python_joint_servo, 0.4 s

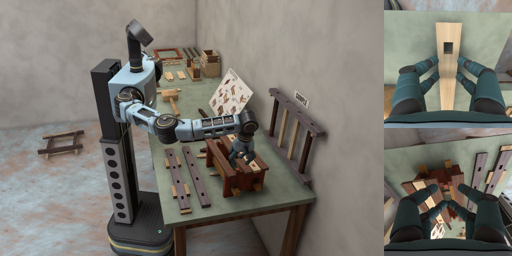R joints 89 41 -76 52 -86 101 -4, 582 -322 235, -6 21 -98, -96 -29 0, 35, tips 18 -25 131, 19 25 131, -19 8 131, -19 -8 131. L joints 90 131 -132 52 -61 58 25, -105 727 17, 0 1 -100, -38 93 1, 30, tips 18 23 130, 19 -23 131, -19 -23 131, -19 23 130. Torso joints 714. Base. Camera 540 -1330 1010, -13 84 -53, 99 16 0
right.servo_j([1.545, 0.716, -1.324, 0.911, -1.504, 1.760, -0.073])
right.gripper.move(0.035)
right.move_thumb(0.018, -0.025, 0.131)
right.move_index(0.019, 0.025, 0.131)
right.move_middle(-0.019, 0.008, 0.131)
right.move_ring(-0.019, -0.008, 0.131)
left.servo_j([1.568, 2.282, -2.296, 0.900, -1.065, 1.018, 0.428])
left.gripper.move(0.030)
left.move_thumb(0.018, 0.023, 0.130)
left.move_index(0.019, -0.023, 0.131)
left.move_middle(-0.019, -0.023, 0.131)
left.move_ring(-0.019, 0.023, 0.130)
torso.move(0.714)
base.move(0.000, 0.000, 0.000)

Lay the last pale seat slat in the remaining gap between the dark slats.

right.servo_j([1.545, 0.717, -1.324, 0.911, -1.504, 1.759, -0.074])
right.gripper.move(0.034)
right.move_index(0.019, 0.026, 0.131)
right.move_middle(-0.019, 0.009, 0.131)
right.move_ring(-0.019, -0.008, 0.132)
left.servo_j([1.401, 2.340, -2.137, 1.020, -1.051, 1.067, 0.455])
left.gripper.move(0.014)
left.move_thumb(0.018, -0.003, 0.118)
left.move_index(0.019, 0.019, 0.105)
left.move_middle(-0.019, 0.019, 0.106)
left.move_ring(-0.019, -0.018, 0.107)
